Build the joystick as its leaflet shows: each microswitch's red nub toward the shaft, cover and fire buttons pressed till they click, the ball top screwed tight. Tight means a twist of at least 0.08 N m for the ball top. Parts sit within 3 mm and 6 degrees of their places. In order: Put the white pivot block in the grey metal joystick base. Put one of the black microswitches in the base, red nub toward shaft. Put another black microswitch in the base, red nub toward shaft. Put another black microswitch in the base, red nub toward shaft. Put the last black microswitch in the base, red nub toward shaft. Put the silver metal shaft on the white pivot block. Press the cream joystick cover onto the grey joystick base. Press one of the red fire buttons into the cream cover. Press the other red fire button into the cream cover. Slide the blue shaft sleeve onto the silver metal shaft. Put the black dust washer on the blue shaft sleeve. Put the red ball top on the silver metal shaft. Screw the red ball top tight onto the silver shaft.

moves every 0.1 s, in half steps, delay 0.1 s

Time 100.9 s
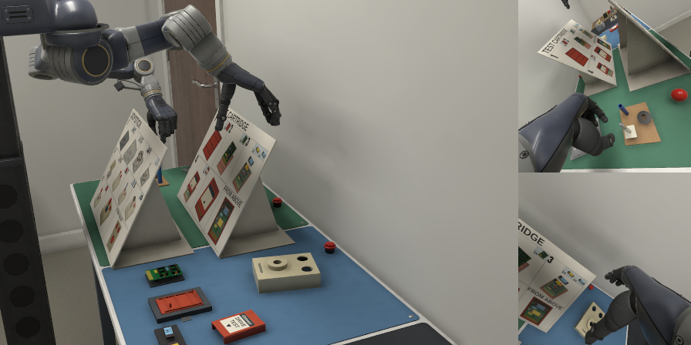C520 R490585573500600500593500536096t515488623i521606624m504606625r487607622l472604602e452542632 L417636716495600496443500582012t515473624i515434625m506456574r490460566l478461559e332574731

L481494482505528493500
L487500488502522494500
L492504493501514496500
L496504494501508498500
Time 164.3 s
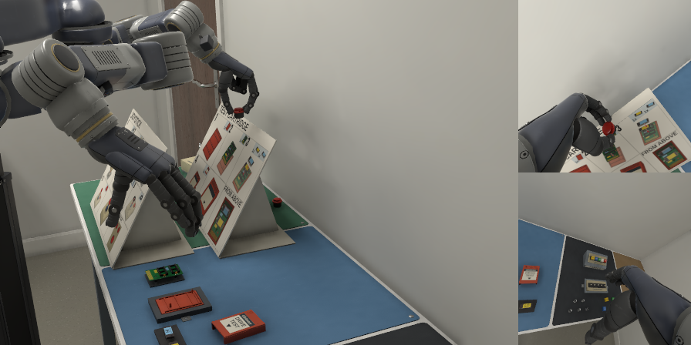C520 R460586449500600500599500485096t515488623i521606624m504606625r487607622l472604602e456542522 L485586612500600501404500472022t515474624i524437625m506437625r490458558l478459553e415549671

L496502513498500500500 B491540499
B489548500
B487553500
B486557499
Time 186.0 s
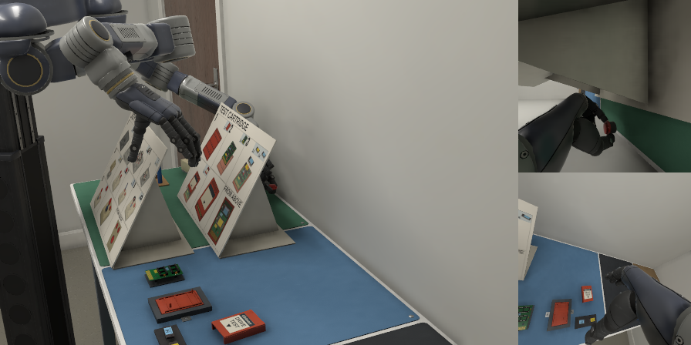C520 R454585518500600500599500485096t515488623i521606624m504606625r487607622l472604602e451542588 L502652659559578477532504595013t515473624i515434626m507456564r490459558l478458552e419582728

L475482560504478514500e468460527
L467488562503476510500e455468523
L460496560502474502500e436484518
L458502559501474496500e425496511
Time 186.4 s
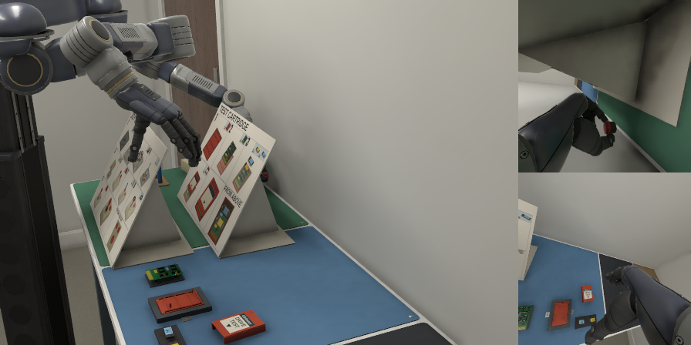C520 R454585518500600500599500485096t515488623i521606624m504606625r487607622l472604602e451542588 L496650673556582490514502599013t515473624i515434626m507456564r490459558l478458552e408575733

L456506559501476496500e420502504
L456512555499478494500e418516492
L457522549499480490500e416530480
L463530540498486488500e437522481
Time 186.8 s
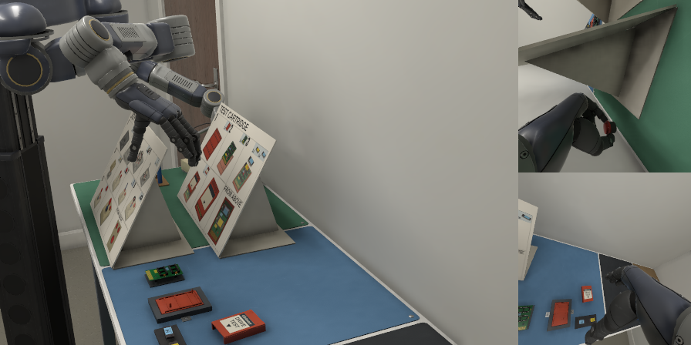C520 R454585518500600500599500485096t515488623i521606624m504606625r487607622l472604602e451542588 L487652687560580500496503600013t515473624i515434626m507456564r490459558l478458552e389579732

L472530528498494488500e473498496
L480524517501498492500e497486507
L493512507e505490505
L498502500
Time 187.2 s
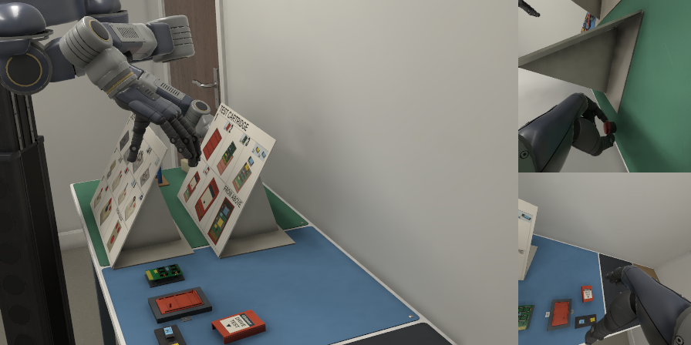C520 R454585518500600500599500485096t515488623i521606624m504606625r487607622l472604602e451542588 L482658693566575503491504600013t515473624i515434626m507456564r490459558l478458552e385578732

hold
hold
hold
hold
hold
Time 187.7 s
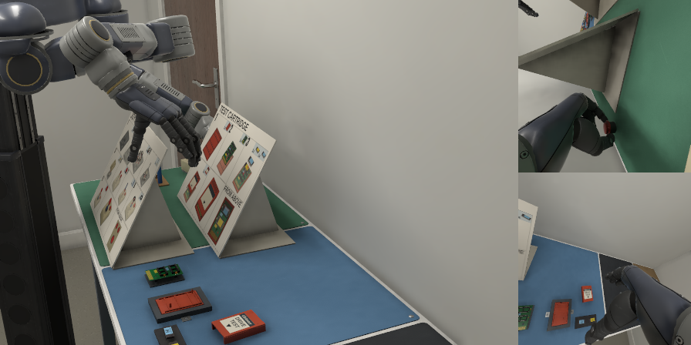C520 R454585518500600500599500485096t515488623i521606624m504606625r487607622l472604602e451542588 L482658693566575503491504600013t515473624i515434626m507456564r490459558l478458552e385578732

L498502498
L498508498
L498510498
L498510498t500495499i501505499r500499499
Lt500498500i500502500r500499500
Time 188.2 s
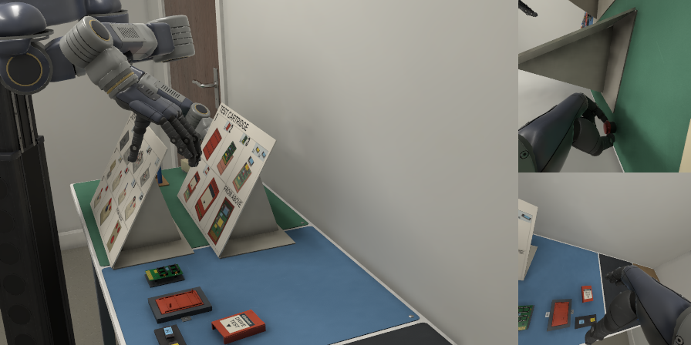C520 R454585518500600500599500485096t515488623i521606624m504606625r487607622l472604602e451542588 L482660693566575503491504600013t515473624i515434626m507456564r490459558l478458552e385580731

Lt500501500i500499500r500501500
Lt500502500i500498500r500501500
Lt500503500i500497500
Lt500504500i500496500
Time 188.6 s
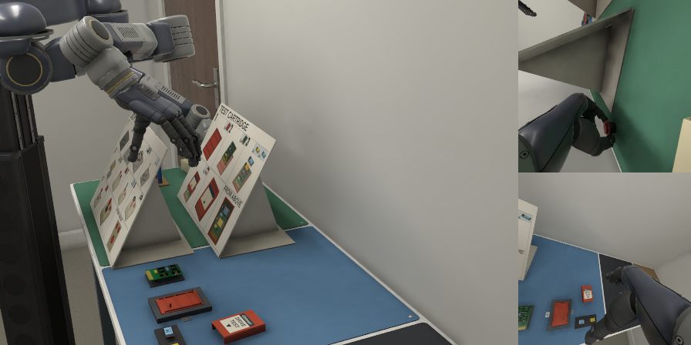C520 R454585518500600500599500485096t515488623i521606624m504606625r487607622l472604602e451542588 L482660693566575503491504600016t515475624i515432626m507456564r490459558l478458552e385580731

Lt500506500i500493500m500501504r500500502l500501502
Lm500501507r499499504l501503503
Li500497500m500501507r500501506l500501503
Lm500500506
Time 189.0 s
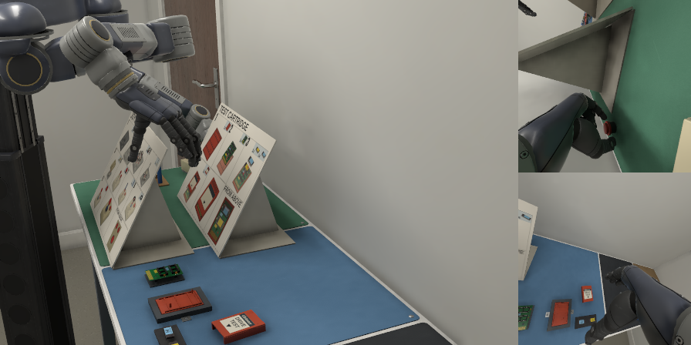C520 R454585518500600500599500485096t515488623i521606624m504606625r487607622l472604602e451542588 L482660693566575503491504600024t515480624i515426626m507457569r490459560l479461555e385580731

L498498500498498502500r500502503l500500502
L500496500498498514500r500500502
L502492500498498527500r500500502
L504490499499496533500l500500502
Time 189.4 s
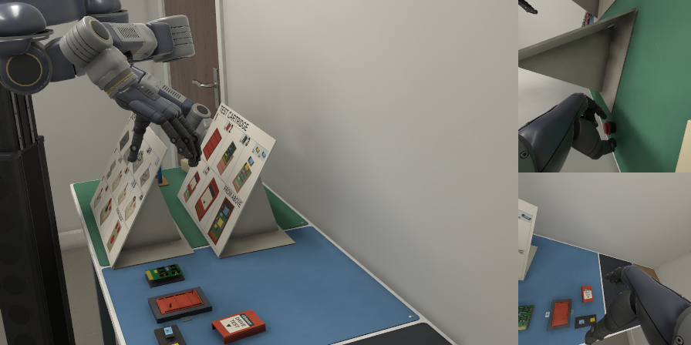C520 R454585518500600500599500485096t515488623i521606624m504606625r487607622l472604602e451542588 L482660693560580503490504599025t515481624i515426626m507457573r490460565l478461557e392574734

L506490499499496533500e570448520
L504492497499496533500e564460511
L502492498499496533500l501500501e557472504
L502490500497496533500e555476500
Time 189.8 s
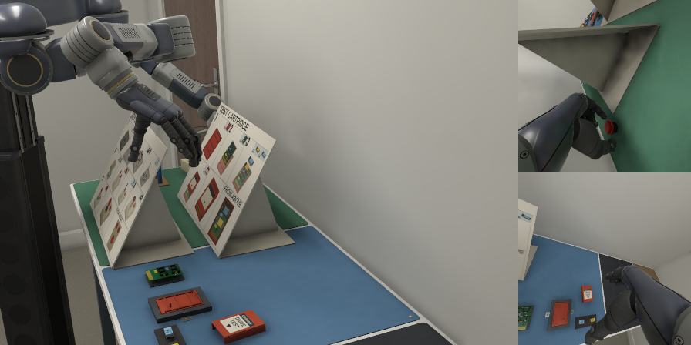C520 R454585518500600500599500485096t515488623i521606624m504606625r487607622l472604602e451542588 L483659693538593503486502599025t515481624i515426626m507457574r490460566l478461558e406565737

L504492499498496529500e546486497
L502496500498498516500m500500501l500500501
L500498498499498506500
L498498498
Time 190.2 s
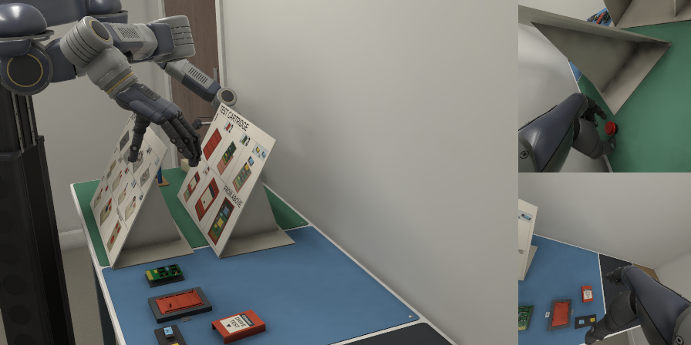C520 R454585518500600500599500485096t515488623i521606624m504606625r487607622l472604602e451542588 L483658693521598503484501599025t515481624i515426626m507457574r490460566l479461559e412563736

hold
hold
hold
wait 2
L500504498
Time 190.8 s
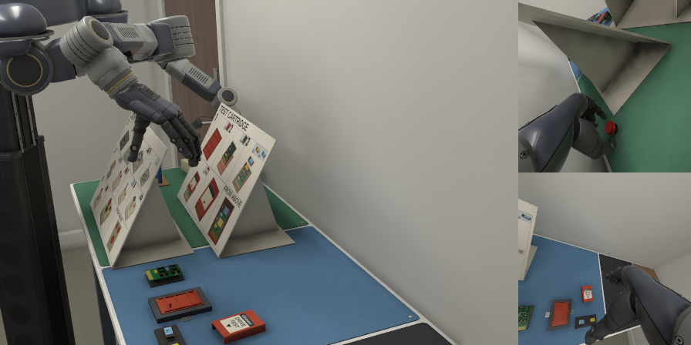C520 R454585518500600500599500485096t515488623i521606624m504606625r487607622l472604602e451542588 L483658693521598503483501599025t515481624i515426626m507457574r490460566l479461560e412563736

L500510498t500496500i500506500
Lt500495500i500507500
Li500507499
Lt500496500i500507499
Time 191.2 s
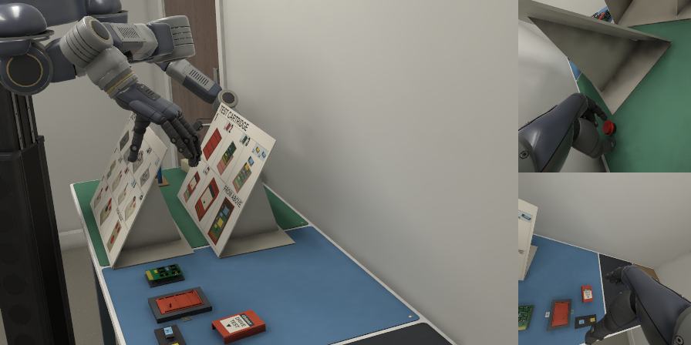C520 R454585518500600500599500485096t515488623i521606624m504606625r487607622l472604602e451542588 L483660693521598503483501599018t515477624i515431626m507457574r490460566l479461560e412564736

Lt500496500i500506500
Lt500496500
Lt500498500i500501500
Lt501494499i501505498m500500498r500499498l500500498
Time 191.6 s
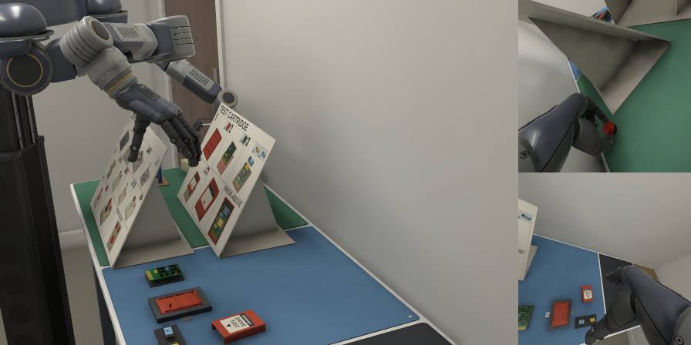C520 R454585518500600500599500485096t515488623i521606624m504606625r487607622l472604602e451542588 L483660693521598503483501599014t515475625i515435626m507457574r490460566l479461560e412564736

Lt501493498i501506497m500500497r500500497
Lt501491498i501509498l501500497
Lm500500497r500500497
Lm500500497r500500497l501499498
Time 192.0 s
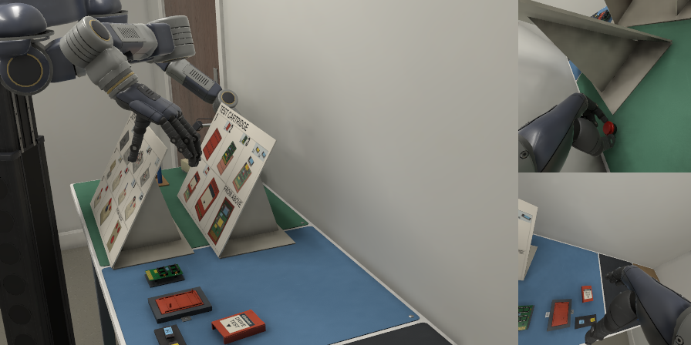C520 R454585518500600500599500485096t515488623i521606624m504606625r487607622l472604602e451542588 L483660693521598503483501599013t515474624i515436625m507457572r490460563l479461558e412564736

Lm500500497l500500498
L498498500m500500497r500500497l500500498
L498486502
L495470507m500500497l500499498
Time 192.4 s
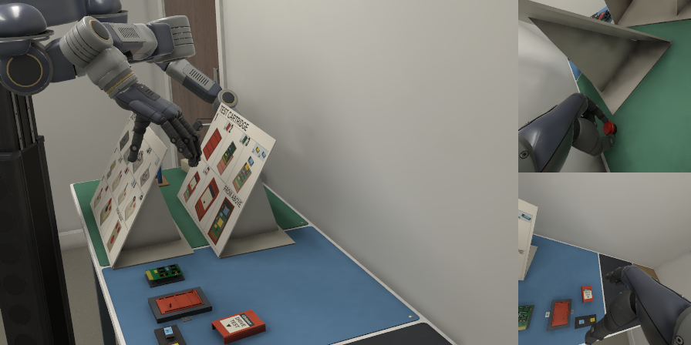C520 R454585518500600500599500485096t515488623i521606624m504606625r487607622l472604602e451542588 L483660693521598503483501599013t515474624i515436626m507457568r491460560l479460555e412564736

L485460524500498500500r499499499
L478456546500494500500e465468509
L471454563500492500500m499499498r500499499l500499499e455464509
L464452574500492500500e446468506
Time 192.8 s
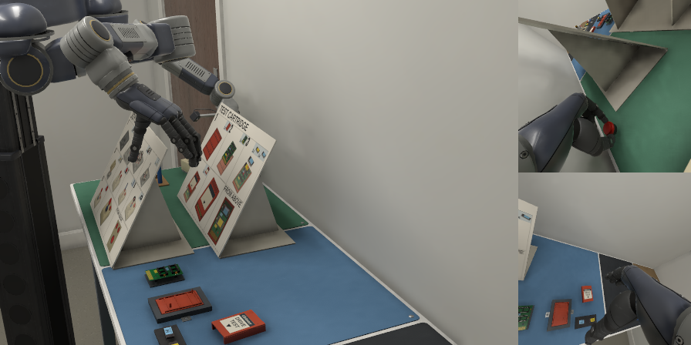C520 R454585518500600500599500485096t515488623i521606624m504606625r487607622l472604602e451542588 L481652699521598503481501598013t515474624i515436626m507457566r490459558l479459553e407558738

L461456579500492500500e442474503
L459460579500492500500r499499499e447476500
L455468579500492500500e451484497
L451476580500492500500e457490496
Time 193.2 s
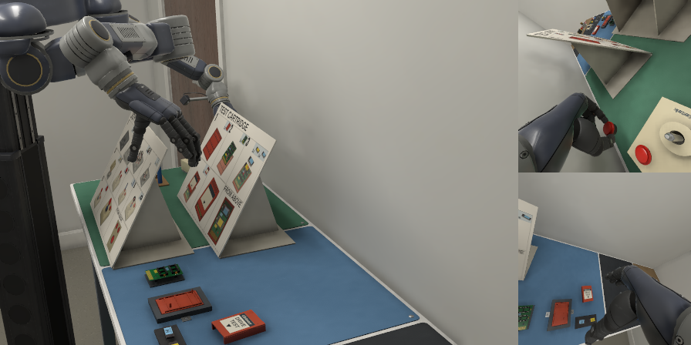C520 R454585518500600500599500485096t515488623i521606624m504606625r487607622l472604602e451542588 L472642719521598505475501597013t515474624i515436626m506456564r490458557l478459553e391551738

L448494572500494502500e465500495
L448510560498494502500e471504494
L456524543500494500500e483502496
L467534525500496500500e496504499
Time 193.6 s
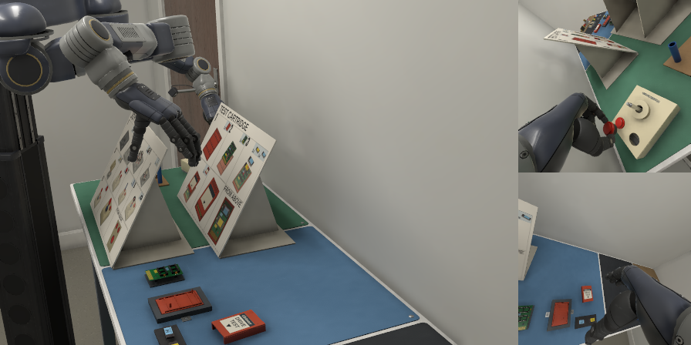C520 R454585518500600500599500485096t515488623i521606624m504606625r487607622l472604602e451542588 L462641733520598505470501595013t515474624i515436626m506456564r490458557l478459552e385551737

L483528511e506510501
L492518503
L496512499502498502500
L498508498
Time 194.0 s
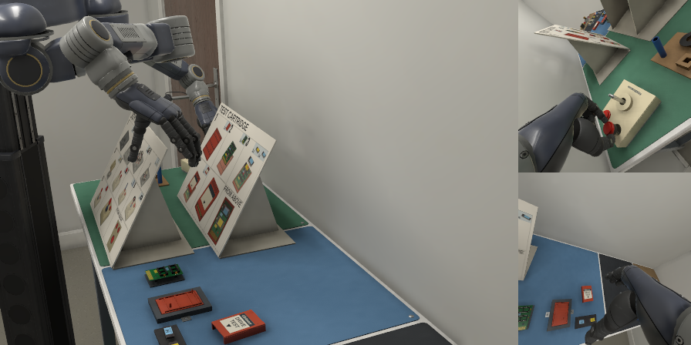C520 R454585518500600500599500485096t515488623i521606624m504606625r487607622l472604602e451542588 L458648737520598505468501595013t515474624i515436626m506456564r490458557l478459552e385553737

L498502498500500500500
hold
hold
hold
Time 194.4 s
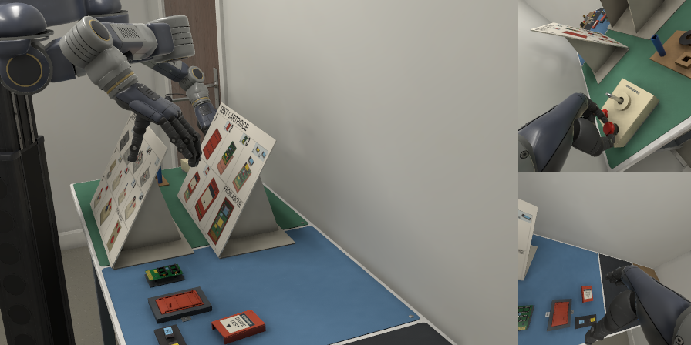C520 R454585518500600500599500485096t515488623i521606624m504606625r487607622l472604602e451542588 L458648737519598506468501595013t515474624i515436626m506456564r490458557l478459552e385554737

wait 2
L499504496500500502500
L501510496
L502512498500500502500
L500510498
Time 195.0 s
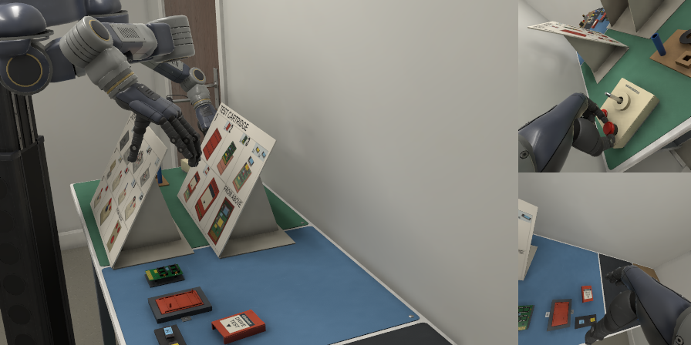C520 R454585518500600500599500485096t515488623i521606624m504606625r487607622l472604602e451542588 L458650736518598506468500595013t515474624i515436626m506456564r490458557l478459552e386555737

L498506498
hold
hold
hold
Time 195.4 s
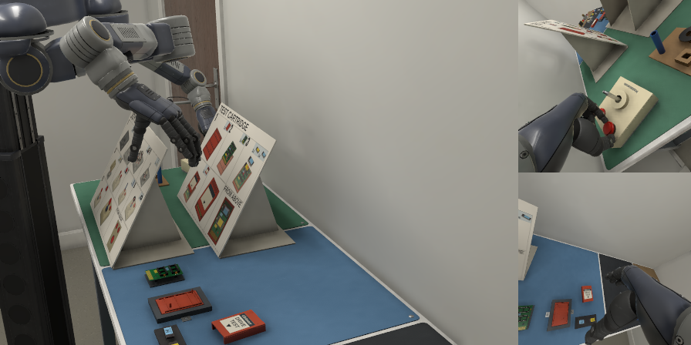C520 R454585518500600500599500485096t515488623i521606624m504606625r487607622l472604602e451542588 L458651736518598506468500595013t515474624i515436626m506456564r490458557l478459552e387556737

hold
hold
Lt499492499
hold
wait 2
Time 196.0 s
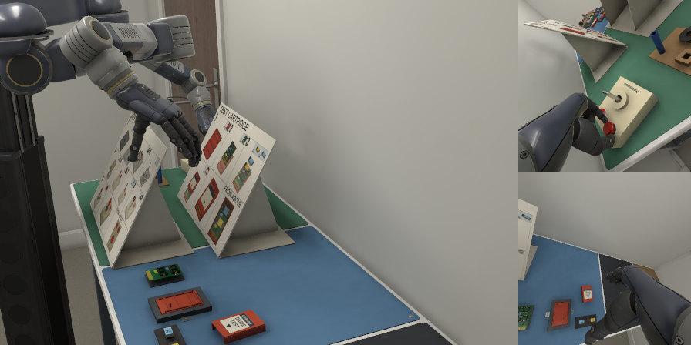C520 R454585518500600500599500485096t515488623i521606624m504606625r487607622l472604602e451542588 L458651736518598506468500595013t514474625i515436626m506456564r490458557l478459552e387556737

Lt501494498i501506498
L498500498t500498500i500502500
Lt500501500i500499500
L498496498t500502500i500498500
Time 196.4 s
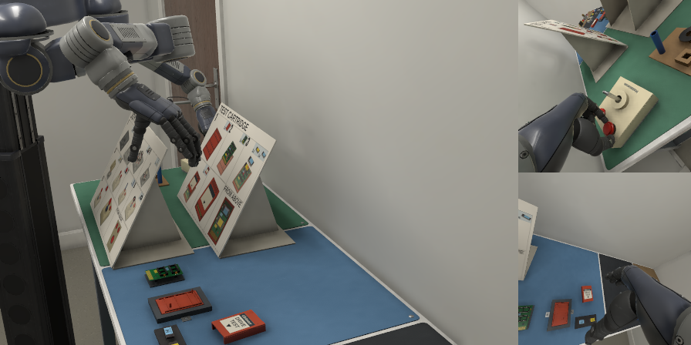C520 R454585518500600500599500485096t515488623i521606624m504606625r487607622l472604602e451542588 L458652736518598506468500595014t514475625i515436626m506456564r490458557l478459552e386556737

L498490498t500503500i500496500
L498484498t501493499i500505499m500501510r500502509l501502507
L498482498t502483496i502516496m500501508r500501507l501502505e502486502
L498482498t503473492i504525491m500500504r500500503l501501502e502486502
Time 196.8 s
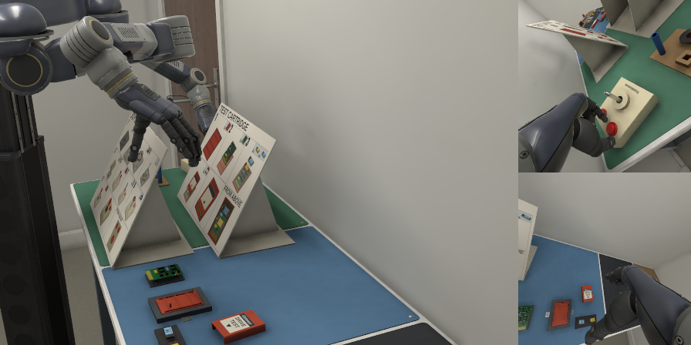C520 R454585518500600500599500485096t515488623i521606624m504606625r487607622l472604602e451542588 L458650736518598506468500595016t514476625i515433626m506456566r490459559l478459554e386555737

Lt501500500i500499500m500499503r500500503l500501502e500490500
L498496498t500498500i500501500m500500501r500500501l500500501
Lt499508503i498489504m500500503r500500503l500500503
Lt500500501i500500501m500500501r501500500l501500500
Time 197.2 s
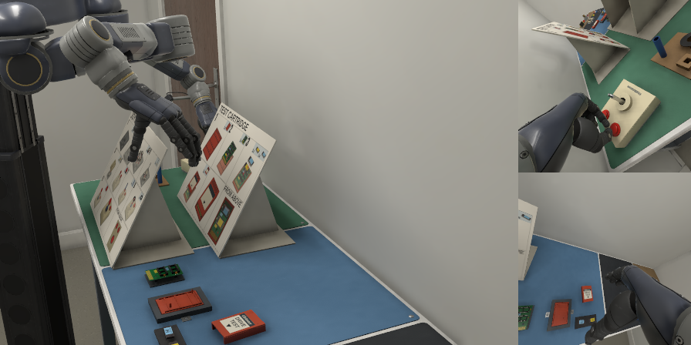C520 R454585518500600500599500485096t515488623i521606624m504606625r487607622l472604602e451542588 L458648736518598506468500595000t516463622i517446623m506456573r490460565l478461559e386553738

Lt499502502i499496502m500500501r500500501l501500501
Lt500497501i500502501
Lt500497501i500502501
Lt500495500i500504500
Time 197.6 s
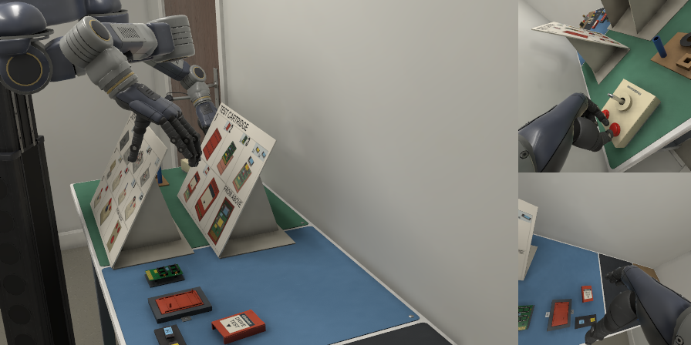C520 R454585518500600500599500485096t515488623i521606624m504606625r487607622l472604602e451542588 L458648736518598506468500595000t515464624i516442626m506456574r490460566l479461560e386553738

Lt500495500i501506500
Lt500495500i501505500
L498504498t501489496i502511496m500500499r500500499l500500499
L498510498t502478491i504522490m500500497r500500497l500500497
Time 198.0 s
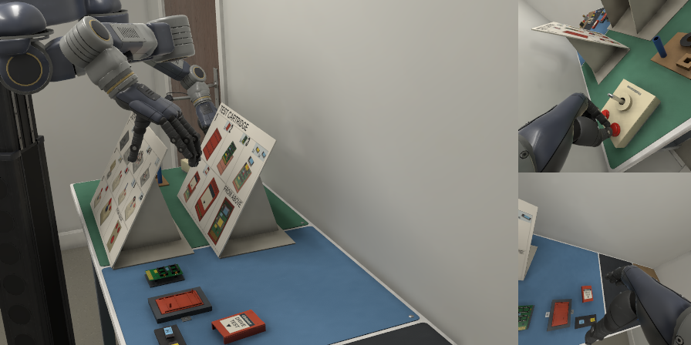C520 R454585518500600500599500485096t515488623i521606624m504606625r487607622l472604602e451542588 L458648736518598506468500595000t515459625i517447626m506456574r490460566l479461560e386553738

L498512498t502476490i504524489l501500497
L498512498t501486495i502514495m500500497r500500497
L498514498i502513495m500500497r500500497l501499497
L500518498t504477490i505523489m500500497
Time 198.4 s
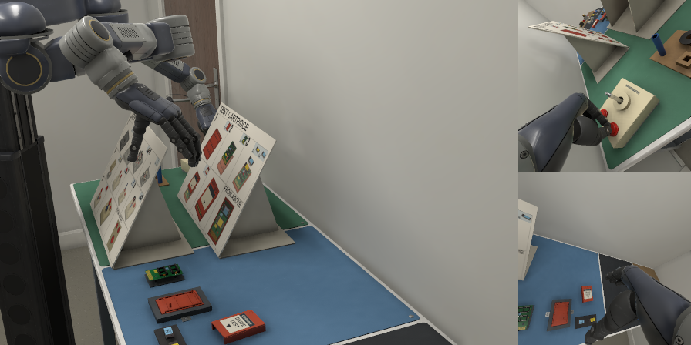C520 R454585518500600500599500485096t515488623i521606624m504606625r487607622l472604602e451542588 L458650736518598506468500595000t514457624i517449626m506456570r490460563l479461557e386555737

Lt505473487i506527486m500500497r500500497
Lt505472486i506528485m500500497r500499497l500500498
Lt505473487i506527486m500500497l500500498
Lm500500497r500499497l500500498
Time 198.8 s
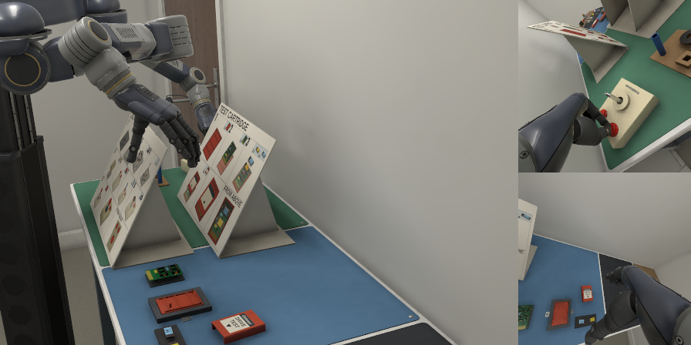C520 R454585518500600500599500485096t515488623i521606624m504606625r487607622l472604602e451542589 L458650736518598506468500595000t514457624i517449625m506456566r490459559l479460554e386555738

L498516500l500499498
L500500500m500499498r500499498
L500480500
L500454500t505473487r499499499e494464501
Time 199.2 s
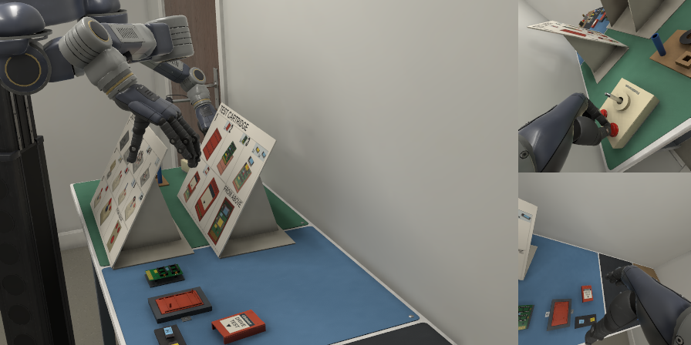C520 R454585518500600500599500485096t515488623i521606624m504606625r487607622l472604602e451542589 L458650736518598506468500595000t513457624i517449625m506456564r490459557l478459552e386555737

Re500500500 L496434499r499499499l500499500e492448499
L493426495e491442497
L495426497e499438496
L500440498e505444495
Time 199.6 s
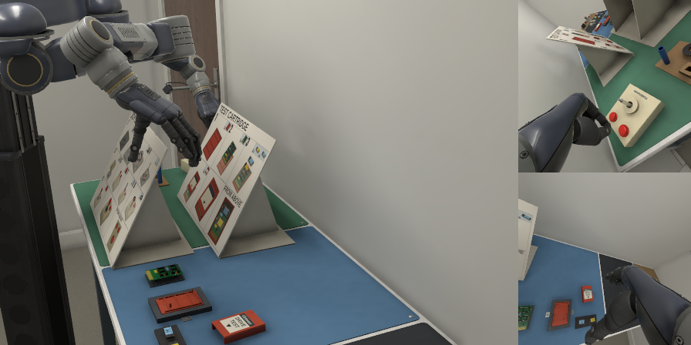C520 R454585518500600500599500485096t515488623i521606624m504606625r487607622l472604602e451542588 L458635736518598506468500595000t513457624i517449625m506455563r490457556l478458551e384541737

L500460498e505462495
L500478500t505477489i505523488m500499498r500499499l500500499
L498492498t504485494i503515494m500499497r500499498l500499498
Lt503494497i502506498
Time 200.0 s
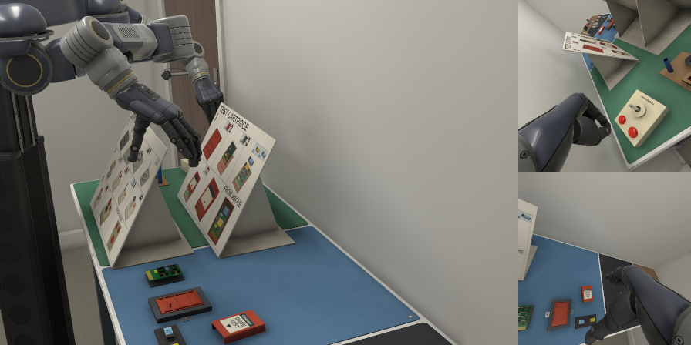C520 R454585518500600500599500485096t515488623i521606624m504606625r487607622l472604602e451542588 L458628736518598506468500595000t513457624i517449625m506455562r490457555l478458551e385535736

Lt502499498i501502499m501500500r500499500l501500500
Lm500501503r500501503l501502502 B500500501
Lt500498499m500501505r500501504l501502504 B500500506
Lm500501505r500502504 B500500516
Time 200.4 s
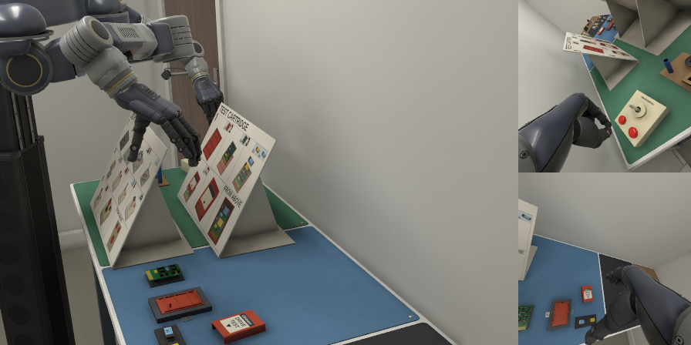C520 R454585518500600500599500485096t515488623i521606624m504606625r487607622l472604602e451542589 L458628736518598506468500595000t514459623i518448626m507455562r490457556l478458551e384535736

Lm500501504l501501503 B499500527
Lr500501502 B499500538
Lr500500501 B499500548
Lm500500501 B499500556
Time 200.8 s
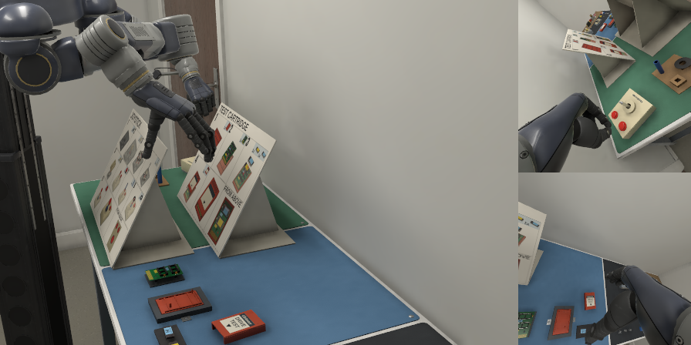C520 R463585527500600500600500494096t515488623i521606624m504606625r487607622l472604602e453542598 L445628744517598507459500591000t514459623i518448625m507456567r490459560l479460554e370536737

B499500563
B499500569
B499500574
B499500576
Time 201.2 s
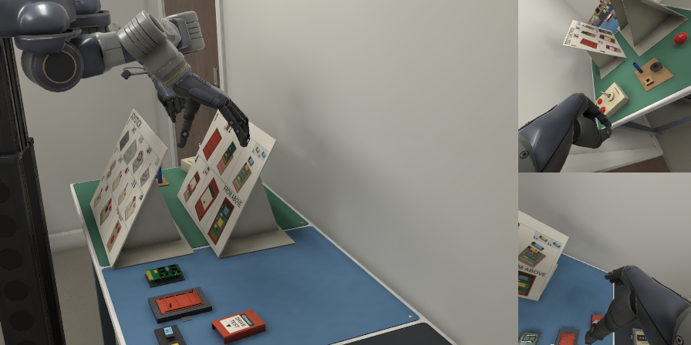C520 R478585547500600500599500514096t515488623i521606624m504606625r487607622l472604602e454542616 L418628757515598511441500581000t514459623i518448625m507456568r490459560l479460554e344536734

B498500577
B498500576
L499498497 B499500573
B499500569
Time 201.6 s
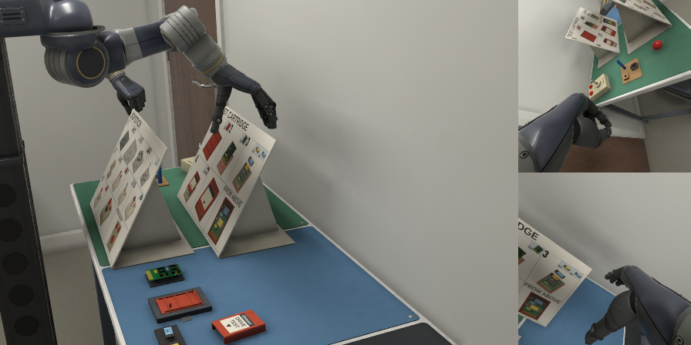C520 R489585571500600500594500535096t515488623i521606624m504606625r487607622l472604602e452542631 L386628764513598513426500567000t514459623i518448625m507456568r490459560l479460554e322536728

B499500563
B499500555
B499500546
B499500537
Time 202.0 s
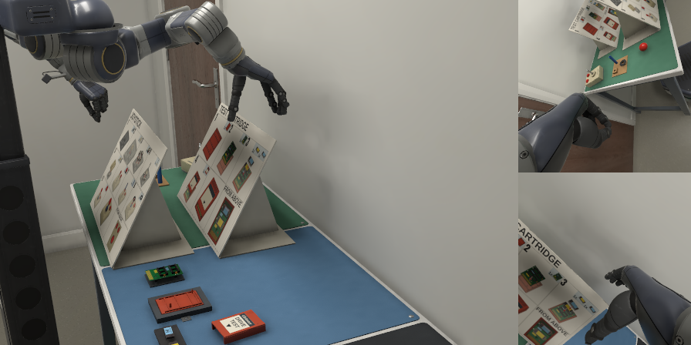C520 R495585595500600500585500552096t515488623i521606624m504606625r487607622l472604602e447542647 L357628764510598516414500551000t514459623i518448625m507456568r490459560l479460554e301536716

B500500526
B500500515
hold
hold
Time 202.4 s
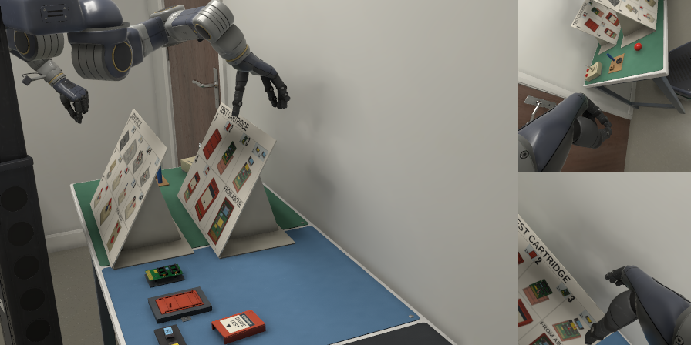C520 R496585606500600500580500560096t515488623i521606624m504606625r487607622l472604602e444542653 L343628762509598517410501543000t514459623i518448625m507456568r490459560l479460554e292536710

hold
hold
hold
hold
hold
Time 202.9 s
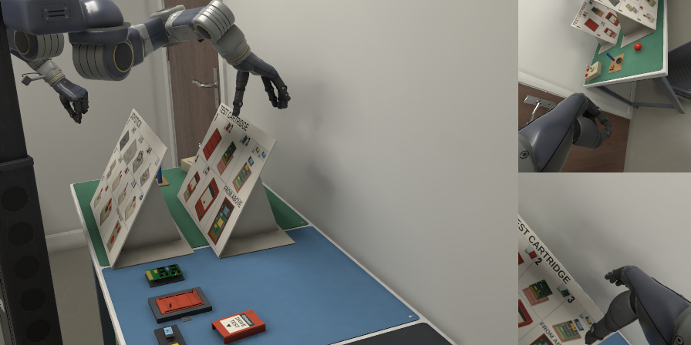C520 R496585606500600500580500559096t515488623i521606624m504606625r487607622l472604602e444542653 L344628762508598517410500544000t514459623i518448625m507456568r490459560l479460554e292536710

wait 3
Li500502499
Lt500505501i500492502m499501506
Lt500520503i500475504m499497528r500500502l500500501
Lt498541502i502458501m498475550r500501503l500500502
Lt501547499i506458498m500441549r500501505l501502503
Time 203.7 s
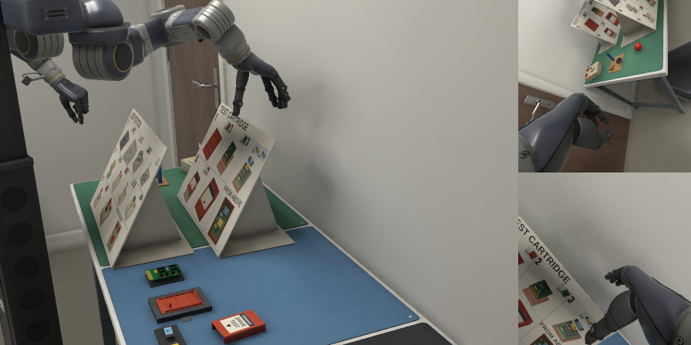C520 R496585606500600500580500559096t515488623i521606624m504606625r487607622l472604602e444542653 L344628762508598517410500544023t514477627i519424629m505454597r490459562l479460555e292536710

Lt501535497m499442529r500502503l501502503
Lt502519496m502462507r500500502
Li501491497m501485499r500500502l500500501
Ll500499501
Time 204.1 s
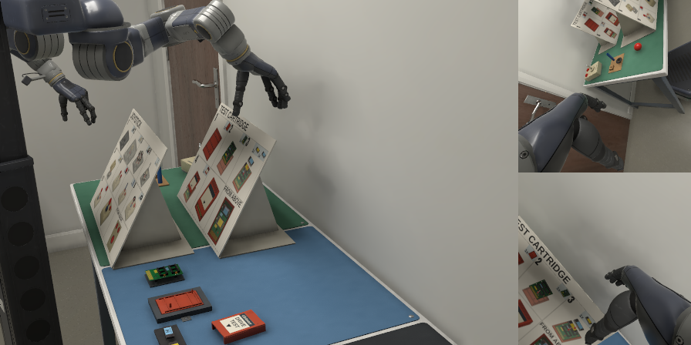C520 R496585606500600500580500559096t515488623i521606624m504606625r487607622l472604602e444542653 L344628762508598517410500544096t515512623i524399626m506396625r490460565l479462558e292536710

Lr500500501
Lt500499500
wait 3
L525494494499508502500t500488502i500504500m500506500e504512511
L552490487496518502500t500482502i500510500m500512500e513512522
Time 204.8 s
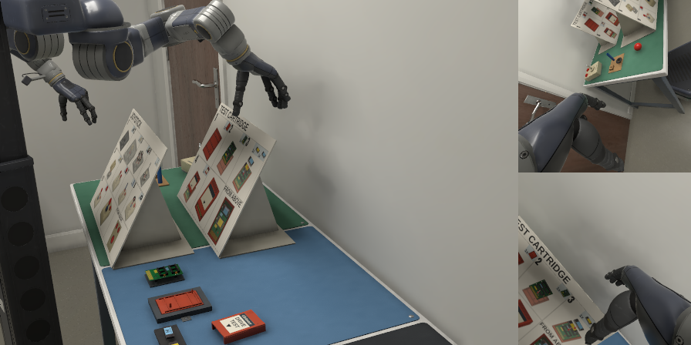C520 R496585606500600500580500559096t515488623i521606624m504606625r487607622l472604602e444542653 L344628762508598516410500544096t515512623i524398625m506394625r490460566l479461559e292536711

L573492472495528504500t500483501m500512500e527502538
L584496458494534505500t500488500m501512500e535496544
L588498446494536505500t500488500i500507499m501512500e533510542
L586500439494536505500t500484500i500510500m500512500e536512542
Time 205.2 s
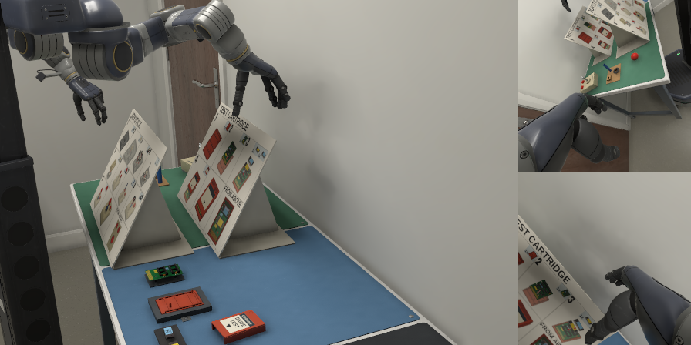C520 R496585606500600500580500559096t515488623i521606624m504606625r487607622l472604602e444542653 L361627755508599510423500563069t515492624i524408626m506409625r490460566l479461559e299537719

L582502434494536505500t500486500i500511500m500512500e545506546
L579502432492536507500t500490500i500511500m500512500e559498552
L578504429494536508500t500497500i500511500m500512500e560512550
L578506429495536506500t500499500i500512500m500510500e558528546
